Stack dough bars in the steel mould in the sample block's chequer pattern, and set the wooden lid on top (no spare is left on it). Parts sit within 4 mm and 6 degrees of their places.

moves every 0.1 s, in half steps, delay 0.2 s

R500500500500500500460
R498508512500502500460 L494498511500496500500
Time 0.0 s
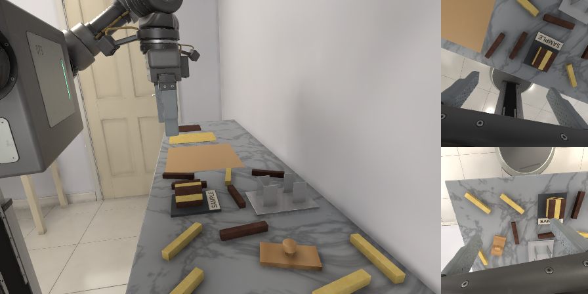C518 R477526359500600500468500595110e480424303 L467527421500600500532500405110e445438476

R497520531500504500460 L483494526500488500500
R496536553500506500460 L469486551500480500500
R494546571500508500460 L459482575500472500500
R493554585500510500460e527526610 L451480588500466500500
R491558590500512500468 L446478591500462500500
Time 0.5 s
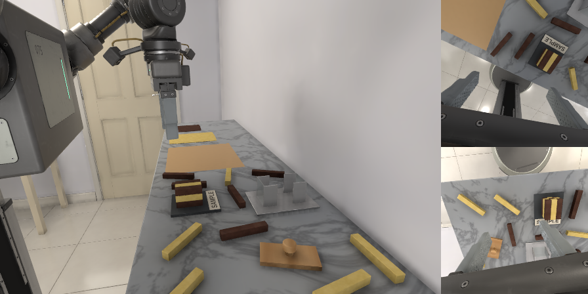C518 R476531365500600500471500596070e483425311 L463525427500600500541500409110e442437481

R493560589500512500500 L445478589500464500500
R493562589502512499500 L446478586500464500500e409498575
R493562589502512499500 L448478585501464502500e404496567
R493562589502512499500 L449478587501464502500e391490557
R493560589500510500500 L447478588501464502500e390498553
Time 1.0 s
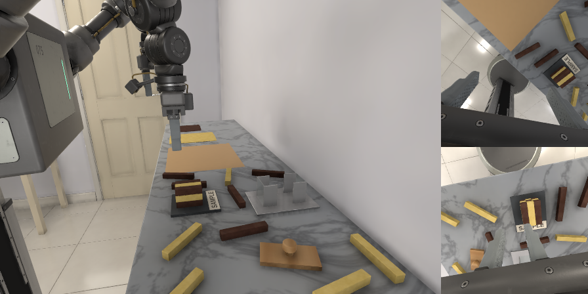C518 R475546387500600500481500598031e489434338 L450520449501600500567499425110e423437502

R493562589500510500500 L447478588500464500500e387500545
R493564589500512500500 L447478588500464500500e388506538
R494568587502512499500 L447478588501464502500
R495564578502510499500e499580567 L453480575501468502500e414520528
R496558564502508499500e506582552 L466484559503474501500e433512516
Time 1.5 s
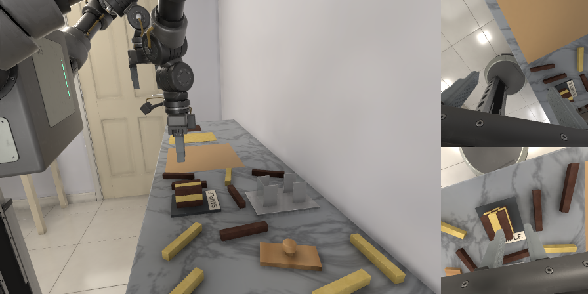C518 R473562409499600499490501600031e489449363 L437515471500600499586499449110e395437515

R498550544502508499500e512576534 L480490536503484501500e457500505
R500542526502506499500e507558523 L491494514
R501528513e505538513
R500516504
R500508500500500500500
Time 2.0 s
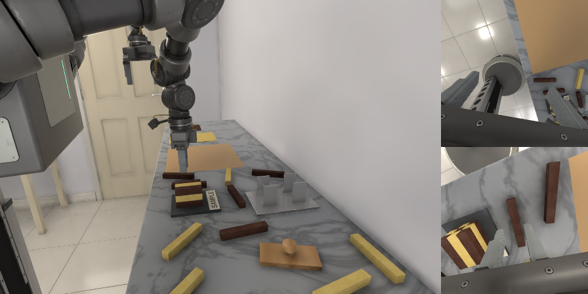C518 R472574422500600500497500600031e490467375 L430512481500600500593500464110e380440519

R500504500
hold
hold
R502504499500500500494
R514530498
R525558498e522564496
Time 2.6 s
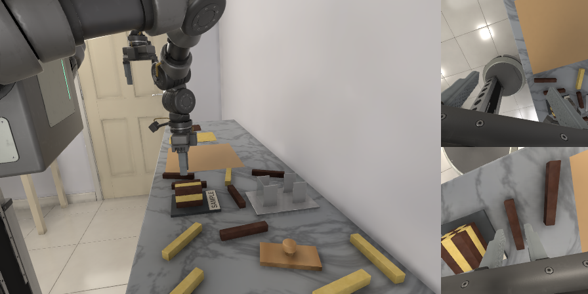C518 R472576422500600500497500600031e490469376 L431512481500600500593500463110e380440519

R521562498e519568499
R510546498e511548500
R502522499
R497508499
hold
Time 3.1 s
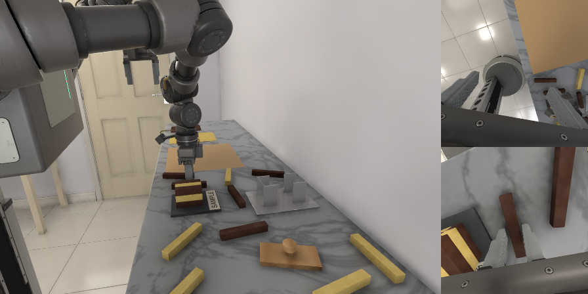C518 R476587422500600500497500600025e493480376 L431512481500600500593500463110e380440519

R500500500500500500494
hold
L502500499
R500500500500500500494
hold
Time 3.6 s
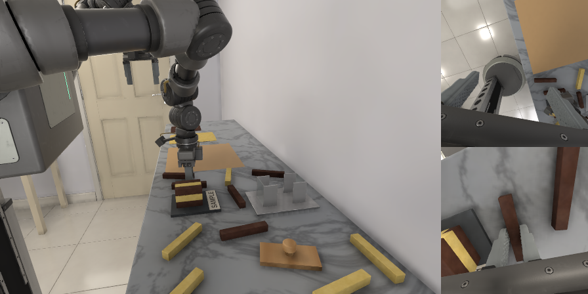C518 R476588422500600500497500600019e493481376 L431512481500600500593500463110e380440519

hold
R499496498500500500494
R499476498502502499500
R500456500502506499500
R502450499499518498500
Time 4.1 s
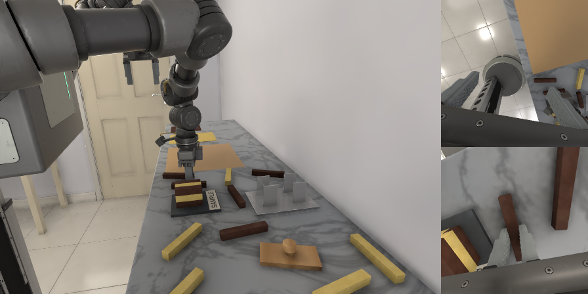C518 R476587422500600500497500600016e493481376 L431512481500600500593500463110e380440519

R504460499497530499500
R507466497500538500500
R513468495500540500500
R519470494502542499500
R521472494501542497500
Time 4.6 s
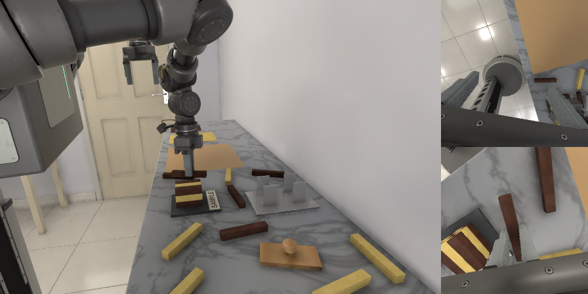C518 R477577422501600500518500598016e494475373 L431512482500600500593500463110e380440519

R523476493501542497500
R525478492500540500500
R529482491500540500500
R532484489500542500500
R532488489501542497500
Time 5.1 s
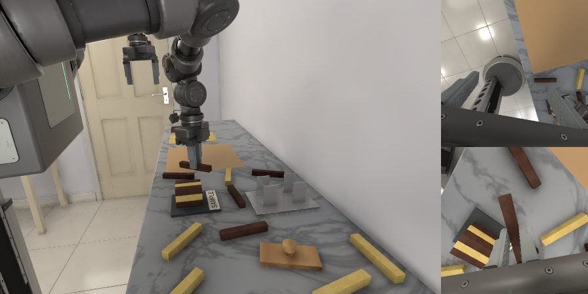C518 R482571420501600500551499586016e496472368 L431512481500600500593500463110e380440519

R532488489501542497500
R532490489502542499500
R532492489502542499500
R532494489502542499500
R532494489500540500500
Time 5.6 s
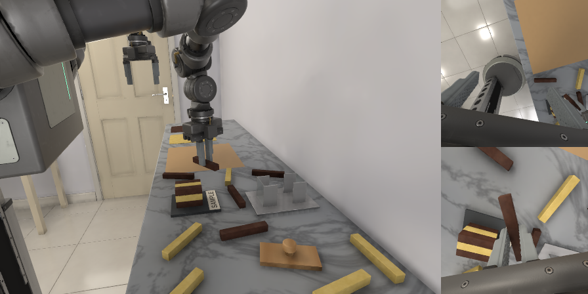C518 R490568417502600501578498562016e499472363 L431512481500600500593500463110e380440519

R534494488500540500500
R534496488501542497500
R534498488501542497500
R534498488502542499500
R535498490502542499500
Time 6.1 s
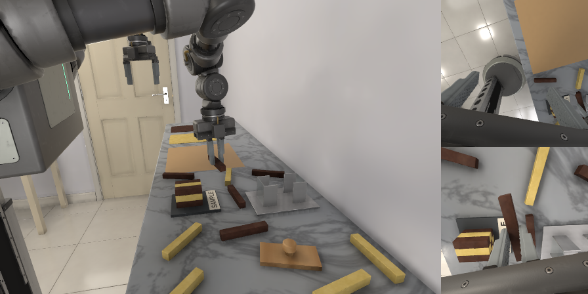C518 R499567415504600500595497531016e502473359 L431512481500600500593500463110e380440519

R535500490502542499500
R534500488502540499500
R534500488502540499500
R534498488501542497500
R534500488501542497500e504500490
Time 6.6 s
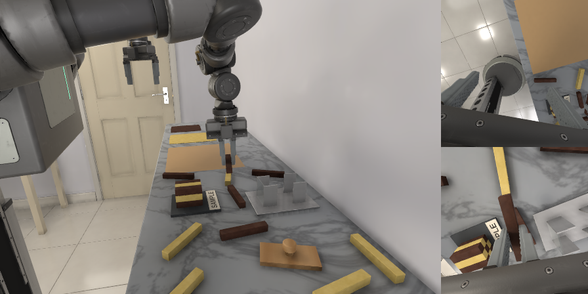C518 R507567412504600500600496496016e504475355 L431512481500600500593500463110e380440519

R534500488504542499500e501490493
R535500490504542499500e501488491
R535498490504542499500
R534498488502540499500
R534500488502540499500
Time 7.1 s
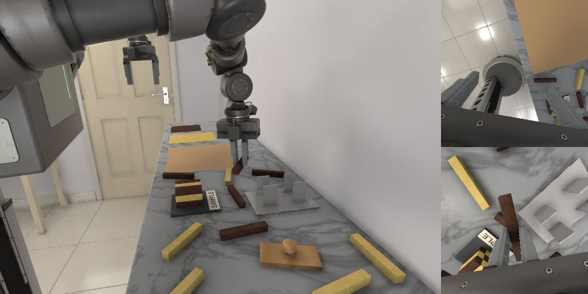C518 R516567410505600501592496461016e505475353 L431512481500600500593500463110e380440519

R534500488502542499500
R532500489502542499500
R534500488504542499500
R534500488504542499500
R534500488504540499500e502500499
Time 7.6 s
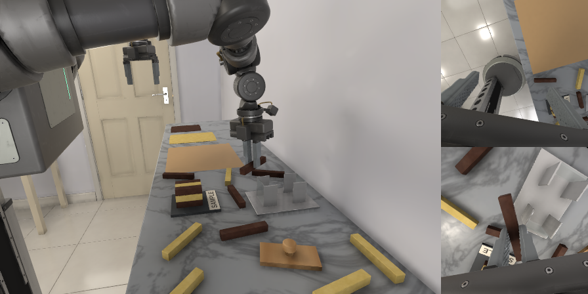C518 R524567407506600501572496431016e506477351 L431512481500600500593500463110e380440519

R535502490502540499500e498494501
R533500491502540499500e499498503
R532502489504542499500e503508497
R534502488504542499500
R530502490504536499500
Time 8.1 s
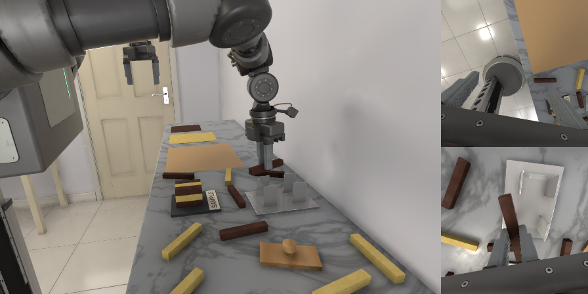C518 R533567404507600501544498410016e507478350 L431512481500600500593500463110e380440519

R525502492502530499500
R517502495502524499500
R512504497500516500500
R507504497500510500500
R506506498
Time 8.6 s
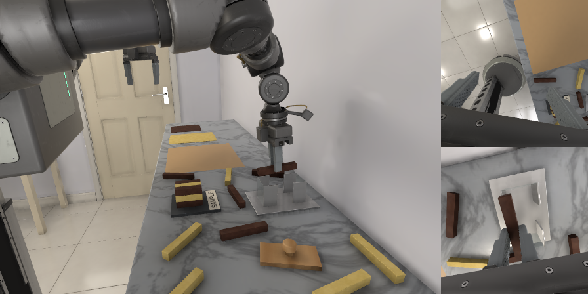C518 R539568402508600501518500402016e507480349 L431512481500600500593500463110e380440519

hold
hold
hold
R499506498
R499514496500498500500
R499520496
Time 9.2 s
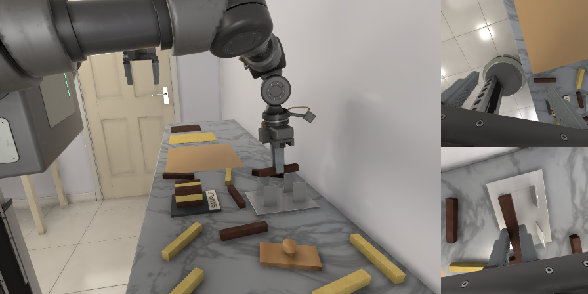C518 R540569402507600501515500401016e507482350 L431512481500600500593500463110e380440519

R497522497
R497532499499500509500
R500544500498500516500
R501558504
R500564504
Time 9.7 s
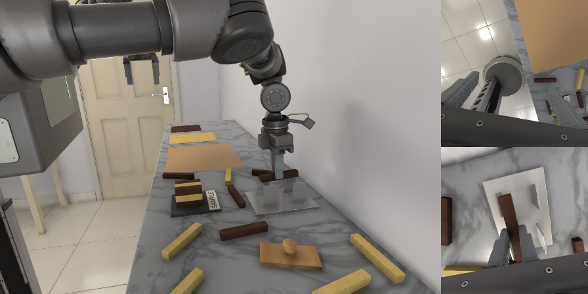C518 R540574401506600501516500401016e508485350 L431512481500600500593500463110e380440519

R500548504500500500500
R499528503500500500510
R499510503500500500509
hold
hold
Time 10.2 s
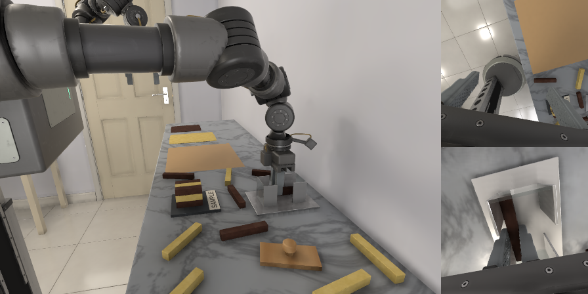C518 R540586403500600500516500401026e506495356 L431512481500600500593500463110e380440519

hold
hold
R502474499
R499446498500500500507
R498416494
